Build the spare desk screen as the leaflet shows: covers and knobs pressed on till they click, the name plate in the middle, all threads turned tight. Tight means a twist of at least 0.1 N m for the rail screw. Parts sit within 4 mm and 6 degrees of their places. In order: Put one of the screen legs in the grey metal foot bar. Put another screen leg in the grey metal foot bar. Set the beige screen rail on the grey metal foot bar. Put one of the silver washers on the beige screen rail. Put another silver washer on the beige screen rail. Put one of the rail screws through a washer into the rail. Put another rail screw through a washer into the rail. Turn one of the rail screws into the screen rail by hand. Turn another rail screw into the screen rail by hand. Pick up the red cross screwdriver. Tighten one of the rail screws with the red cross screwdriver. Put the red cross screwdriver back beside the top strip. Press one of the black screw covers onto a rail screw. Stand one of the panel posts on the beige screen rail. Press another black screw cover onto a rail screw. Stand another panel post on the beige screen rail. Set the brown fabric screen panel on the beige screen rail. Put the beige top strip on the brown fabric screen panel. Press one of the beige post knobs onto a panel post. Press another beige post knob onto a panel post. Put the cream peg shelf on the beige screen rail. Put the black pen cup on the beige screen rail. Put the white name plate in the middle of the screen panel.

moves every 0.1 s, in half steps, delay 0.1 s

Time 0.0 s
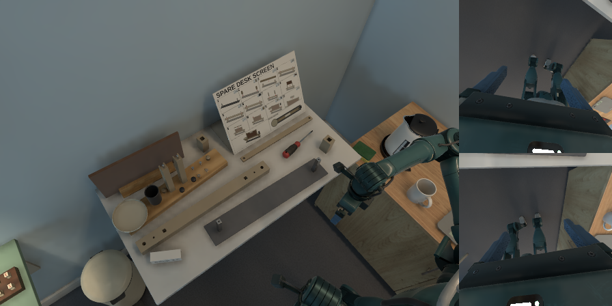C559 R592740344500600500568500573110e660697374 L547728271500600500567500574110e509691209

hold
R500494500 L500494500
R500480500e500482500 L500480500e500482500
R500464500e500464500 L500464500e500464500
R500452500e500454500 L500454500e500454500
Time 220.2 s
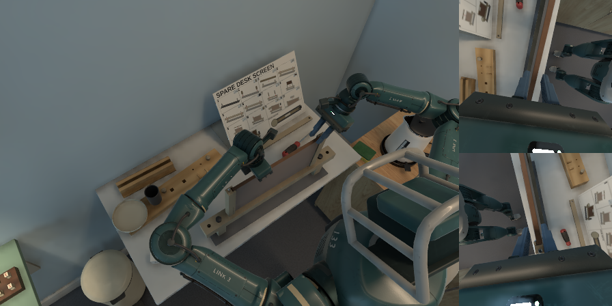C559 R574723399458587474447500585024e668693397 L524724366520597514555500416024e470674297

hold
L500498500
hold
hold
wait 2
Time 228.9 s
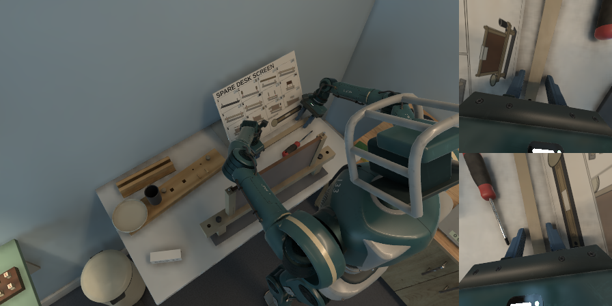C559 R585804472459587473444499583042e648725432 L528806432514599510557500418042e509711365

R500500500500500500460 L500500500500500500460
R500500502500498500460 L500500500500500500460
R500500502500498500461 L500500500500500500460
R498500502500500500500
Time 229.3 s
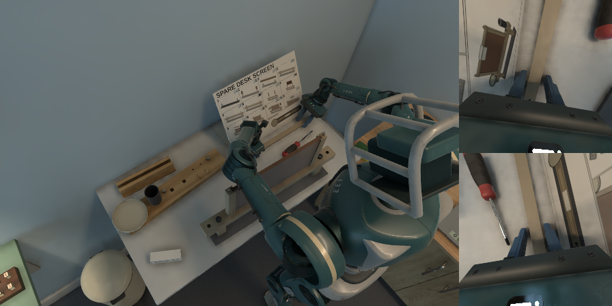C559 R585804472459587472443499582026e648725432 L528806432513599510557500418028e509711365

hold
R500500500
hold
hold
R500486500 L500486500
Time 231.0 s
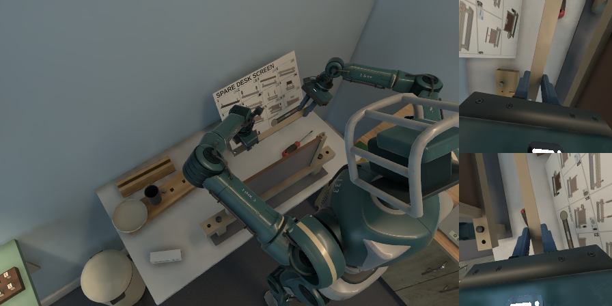C559 R574756450459587474445499584023e665705434 L517757411513599510556501417023e487672344

R477408450500500502500e495464505 L476408453498500500500
R477406450e495460505 L474406453498502500500
R476406452498500502500 L476408453
R478412454 L477412456
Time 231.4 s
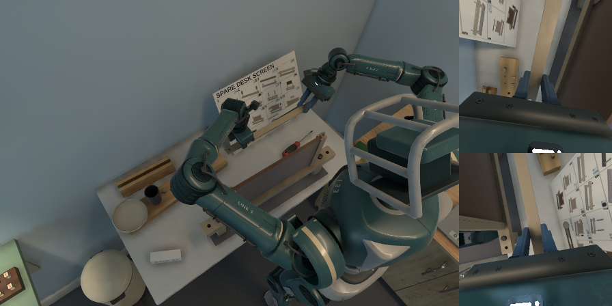C559 R569733438459587474446499584023e664695435 L511734400514599510555501416023e481660325

R479418458 L478420460
R485442468500500502500 L484442470
R490462479 L490462481
R496484491 L495484493
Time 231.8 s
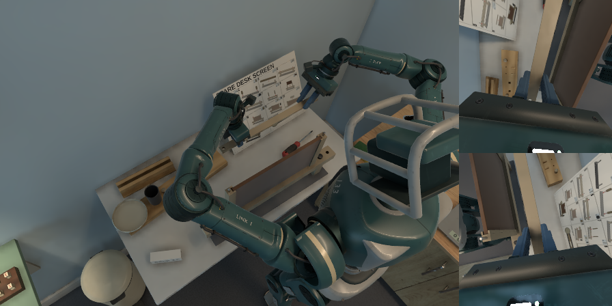C559 R565720431459587474447500585023e660690436 L508721393514599510555501416023e480657316

L498494500
R500500500499498504500
hold
L500502500500500498500
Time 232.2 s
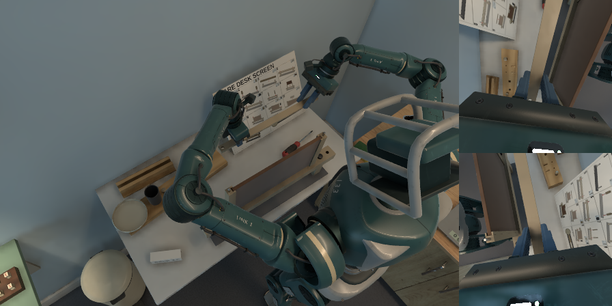C559 R565719431458587474446499584023e660690436 L507720393513599509554500416023e480656316

hold
hold
B499501500
B492505500
B479511500
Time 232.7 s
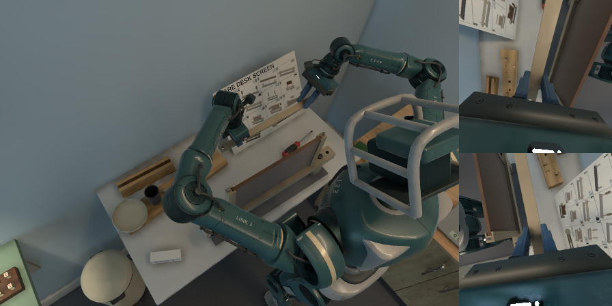C559 R565719431458587474446499584023e660690435 L507721393514599509554500416023e480656314

B465518500
B457523500
B455525500
B459523500
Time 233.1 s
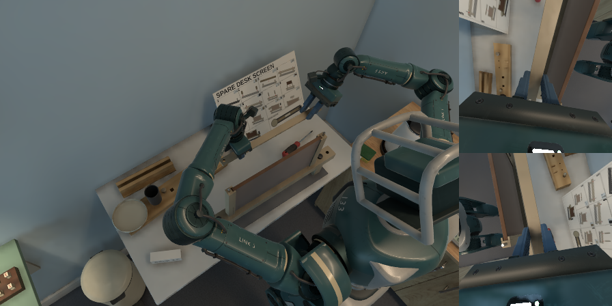C559 R567719413458587474446499584023e662690416 L509720375514599510554501416023e482656295

B469517500
B484508500
hold
L498502508
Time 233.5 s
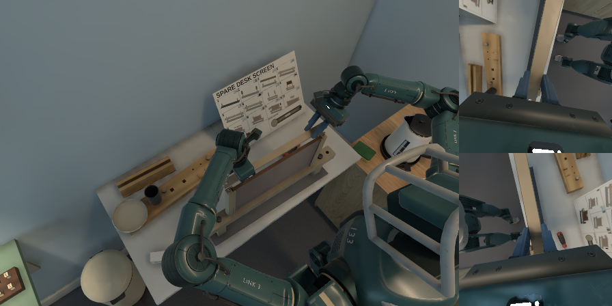C559 R568719399458587474446499584023e663690406 L510720361514599510554501416023e483656285

hold
hold
hold
hold
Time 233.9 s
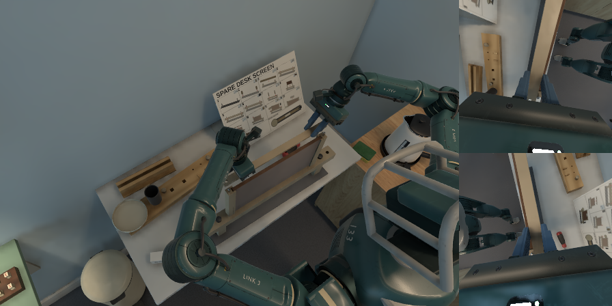C559 R568719401458587474446499584023e663690406 L510720363514599509554500416023e483656286

L500500502
hold
hold
R507502489 L507502489
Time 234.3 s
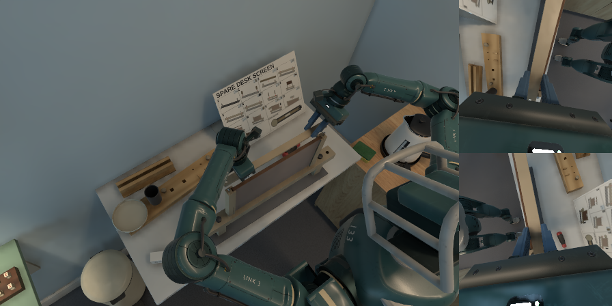C559 R568719401458587474446499584023e663690406 L510720363514599509554500416023e483656286

R511506480500500502500 L510506482500500500500
R511506480 L511506480
R510506484 L507508485
R506510491 L504510493
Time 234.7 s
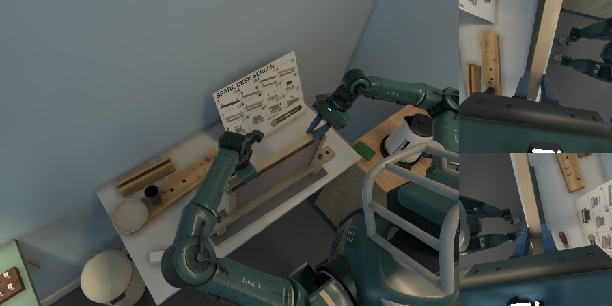C559 R570720397457587474446499584023e666691405 L512721360513599510554501416023e482656283

R500512498 L501512496
R500512500 L500512500
R500510500 L500510500
L500506500
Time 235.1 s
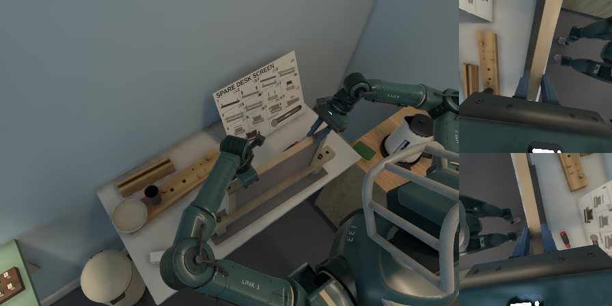C559 R570723397457587474447499585023e667692405 L512724359514599509554500416023e482657284

hold
hold
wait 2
R500506500 L500506500
R500512498 L500514500
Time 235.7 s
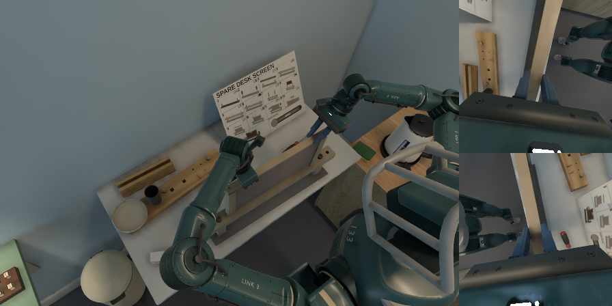C559 R570724397457587474447499585023e667692405 L512725359514599509554501416023e482657284

R500514498 L500516500
R500510500 L500512500
R500506500 L500506500
hold
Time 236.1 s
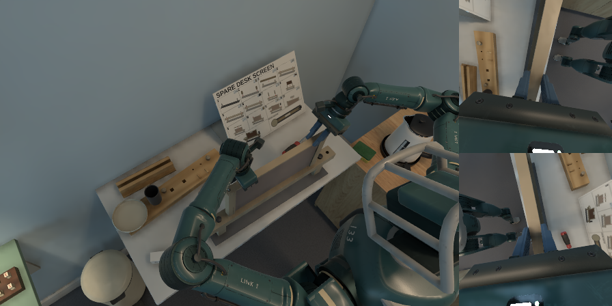C559 R570726397457587474447499585023e667693405 L512727359514599509554501416023e481658284

hold
R500500500500500500519 L500502500500500500519
hold
hold
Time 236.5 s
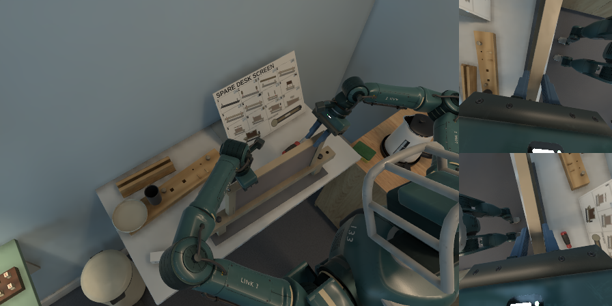C559 R570726397458587474447499585037e667693405 L512728359514599510554501416035e481658284

hold
hold
hold
R502496500 L498494500
R505490503 L498486498
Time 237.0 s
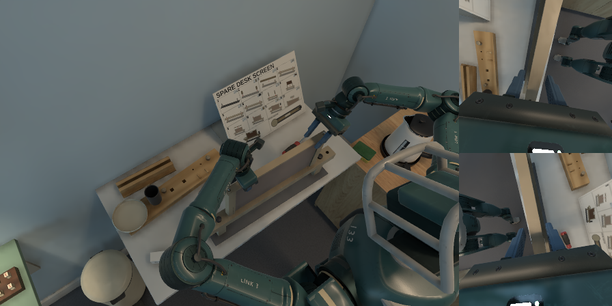C559 R570726397457587474447499585042e667693405 L512728359514599509554501416042e481658284

R511478507 L497474497
R516464510 L495460497
R518462510 L495456495
R515472507 L497468495
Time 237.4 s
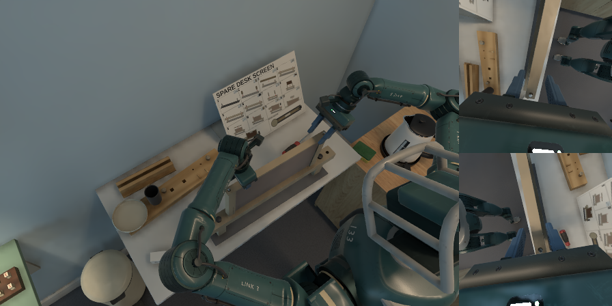C559 R573720399457587474447499585042e669691404 L511720358514599510554501416042e482657282

R507484506 L496482499
R502492502
R500498500 L500498500
hold
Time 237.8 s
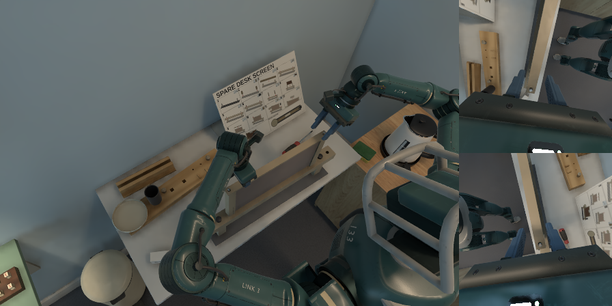C559 R574717399457587474447499585042e669690404 L511717358514599509554501416042e482656281

hold
Re505486497
Re510470494
Re510462492
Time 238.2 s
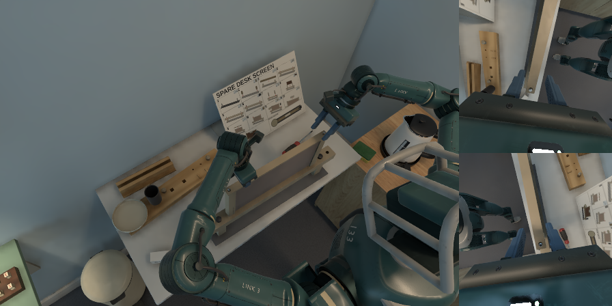C559 R575718399457587474447499585042e670687404 L511717358514599509554501416042e482656281

R500500500e509454490
Re507454489 L500502500
R500500500e503454488
Re501456488
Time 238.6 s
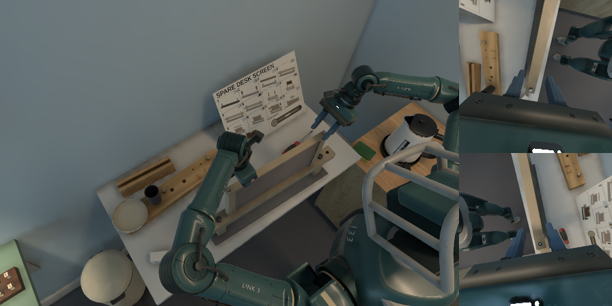C559 R574718399457587474447499585042e672678401 L511717358514599510554501416042e482656281

Re501454486
Re497452485
Re496452483
Re494452482
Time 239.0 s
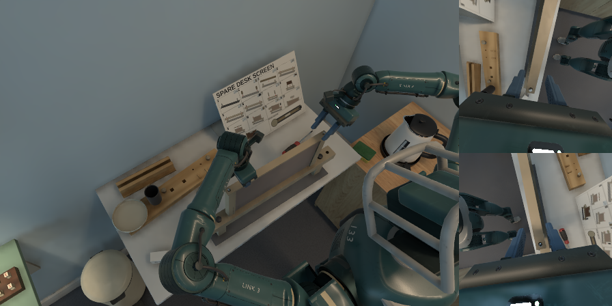C559 R574718399457586474447499585042e671667398 L511718358514599509554501416042e482656281

R500500500e492452480
Re488450479
Re485450476
R500500500e483450476
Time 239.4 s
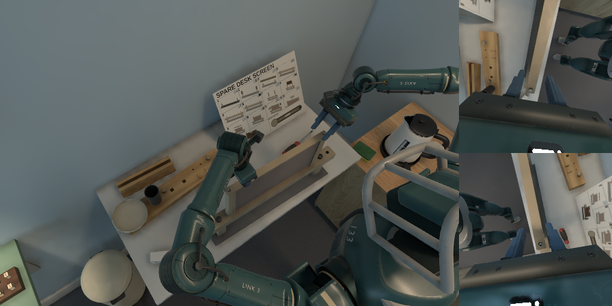C559 R574717399457586474447499585042e670660395 L511717358514599509554501416042e482656281

Re484458478
hold
hold
hold
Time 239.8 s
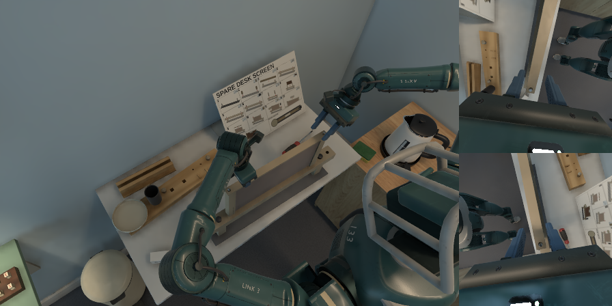C559 R574717399457586474447499585042e667651391 L511717358514599510554501416042e482656281

R488500497500500498489e490502506 L490500491500510500489
R472502496500502498500e478508514 L478500481498522498500
R446504492500504498500e458514523 L457500464497542497500
R423504489500504498500e438518531 L440502449497560495500
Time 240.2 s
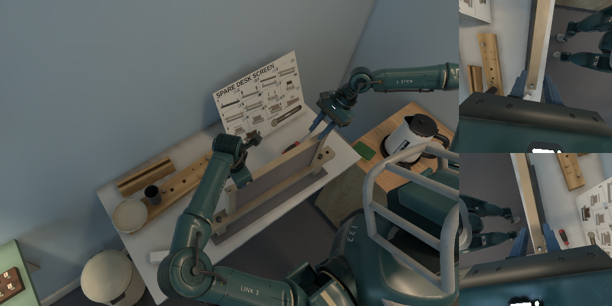C559 R568718398458587475448499585031e662653393 L506717354516599506539499408031e480659278

R409504484500504498500e422518529 L427506440495568495500
R404504482501506496500e410506517 L424512436495572495500
R399508483503506497500 L428520439495576495500
R399512483502506498500 L431530443495578495500
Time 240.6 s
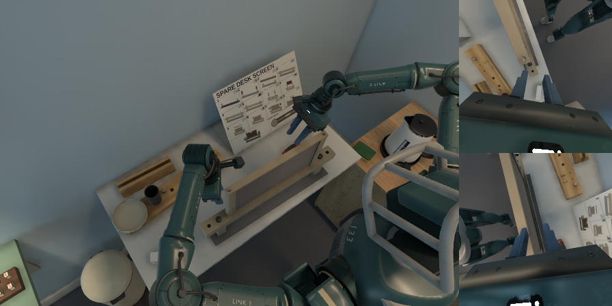C559 R551719396459588477450500587031e648655397 L492719342520598495494496400031e476665271

R403520484500506498500 L442546450495578495500e490526490
R407528485502506498500 L452560458495576495500e491526496
R411540486502506498500 L460574466495576495500e491528504
R417552487502506498500 L464582469495578495500e492528508
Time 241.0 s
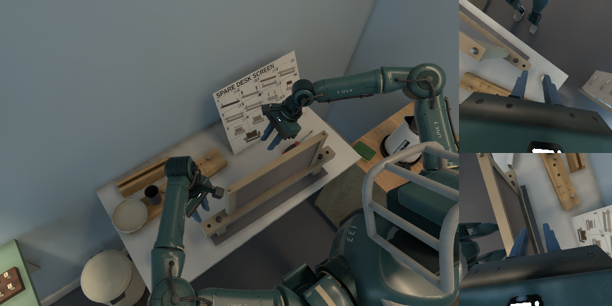C559 R527725392460590480454500589031e621657395 L480732331516596478435494424031e473673268

R427560490501506496500 L467588474495578495500
R440558493503506497500 L470592479497576495500
R456546494 L472594479497576495500
R474528496 L472592479497576495500
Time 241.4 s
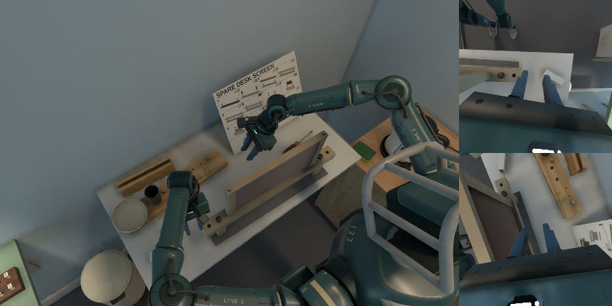C559 R514737390462591482458500591031e606664392 L473752326505595468404496472031e471681271

R490512500 L475588482497572495500
R498504502 L477580483497566495500
R500500502500502500500 L482560488497550497500e496530499
R500500500 L489538493498530498500
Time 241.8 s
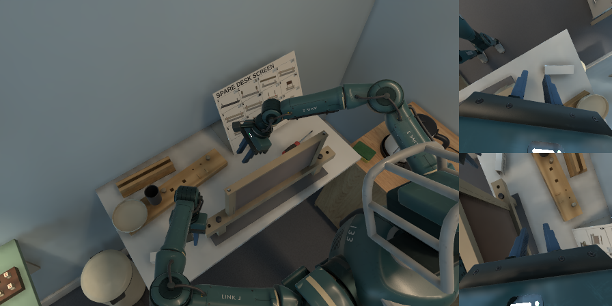C559 R512738390462591483458500591031e604665392 L468769322492594466402499520031e470688272

L495516497500514498500
L498504500
hold
hold
L500500500 B501500500
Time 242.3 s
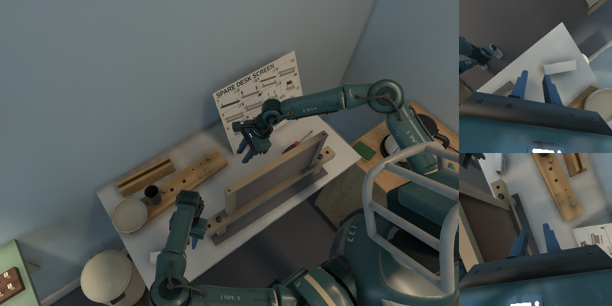C559 R512738390462591483459499591031e604665392 L467771322491594466403500526031e470689272

B508501500
B521503500
B536505500
B548506500
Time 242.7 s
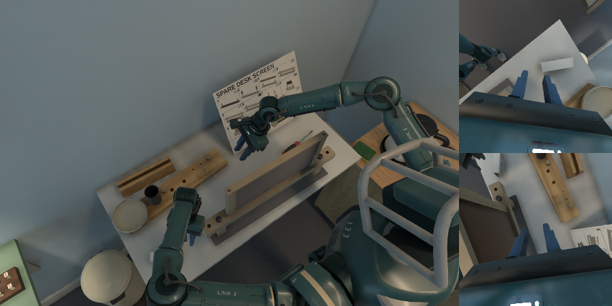C559 R507738395461591483459499591031e599665398 L462771327491594467403500526031e465689278

B555507500
B558507500
B556507501
B550507501
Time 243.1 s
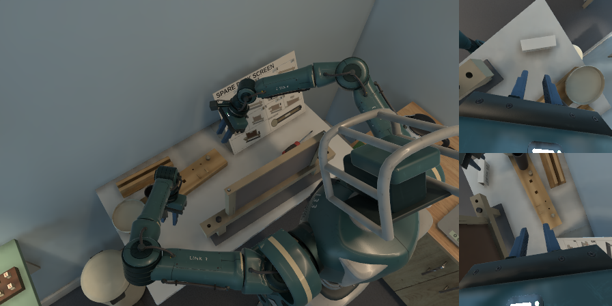C559 R490738414462591483458500591031e582665417 L445771346491594466403500525031e449689296

B540505500
B527503500
B511502500
hold
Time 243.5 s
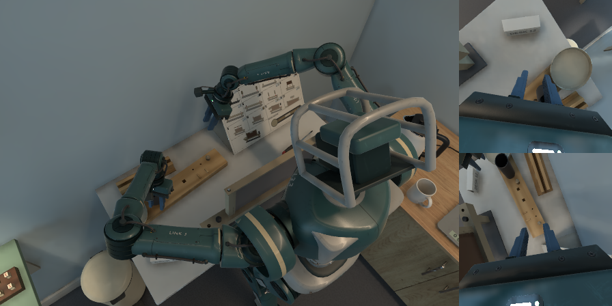C559 R482739424462591483458500591031e574665426 L436771356491594466403500525031e440689306

hold
hold
hold
hold
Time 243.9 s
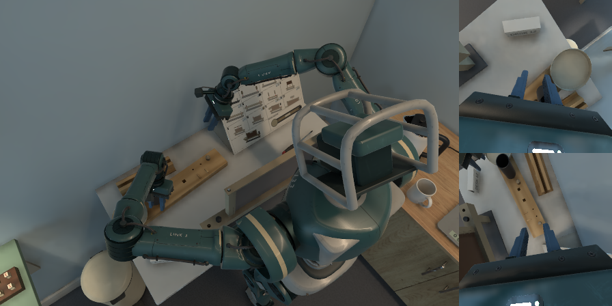C559 R482738423462591483458500591031e574665425 L437771355491594466403500525031e440689305

hold
hold
hold
R500514500 L499494514
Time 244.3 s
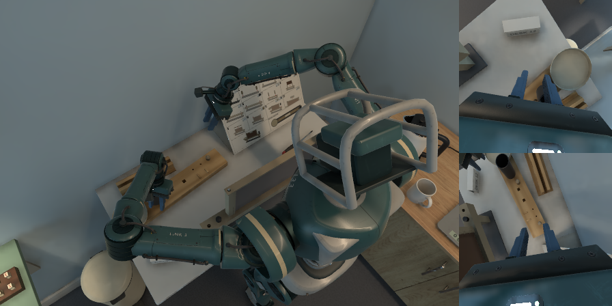C559 R482738423462591483458500591031e574665426 L437771355491594466403500525031e440689305

R500532500 L499486533
R500558500 L501476560
R500580502 L500470582
R500596502 L498472598
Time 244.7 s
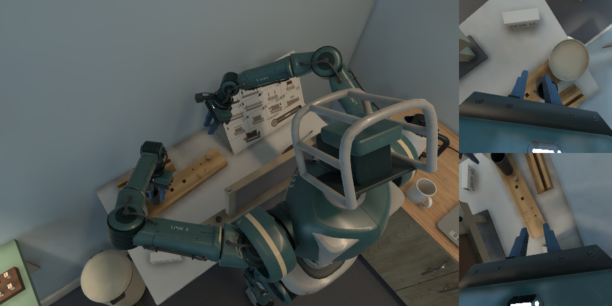C559 R482750423462591483458500591031e572671427 L437766367491594466403500525031e442688316

R500602502 L499484602
R502606500 L499526584
R502604500 L499572557
R500598500 L498598526
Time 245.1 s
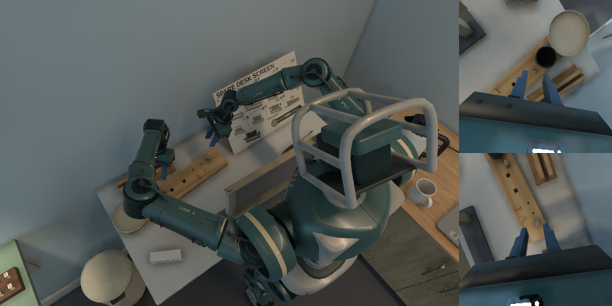C559 R482770424462591483458500591031e568681428 L437769384491594466403500525031e446690330

R498588500 L498598508
R500566500 L498576498
R500542500 L500548498
R500518502 L500520500
